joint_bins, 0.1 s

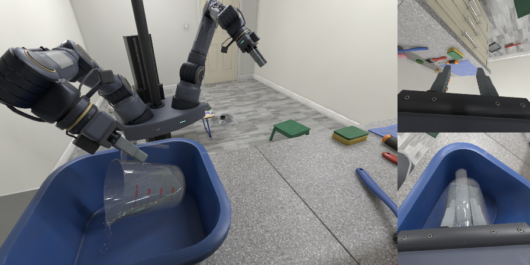R joints 12 52 7 31 9 92 62, 658 -259 181, 12 56 -82, 93 23 29, 22. L joints -61 -13 -44 114 -66 60 71, 443 326 254, 59 32 -74, -55 83 -8, 48. Torso joints 490. Camera 1020 -298 423, -76 41 -51, 51 86 -7

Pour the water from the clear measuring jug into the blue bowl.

132 130 131 127 133 129 128 0 128 128 128 128 128 128 128 111 128
